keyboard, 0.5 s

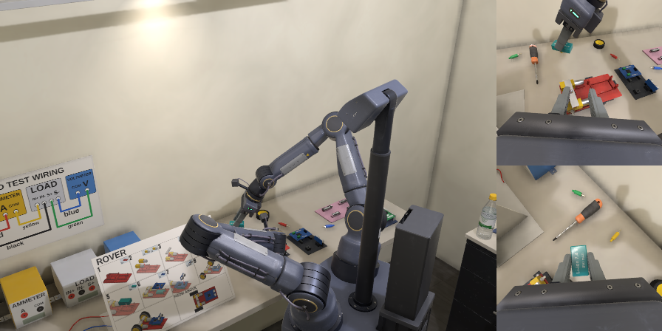R -60 1098 1610, -50 87 1, 1 0 100, 29. L 30 1090 1461, -18 58 80, 98 1 21, 34. Base. Camera 1232, -1 47 88, 100 1 0

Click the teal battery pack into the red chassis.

R> d74 r2 s35 q20 x28
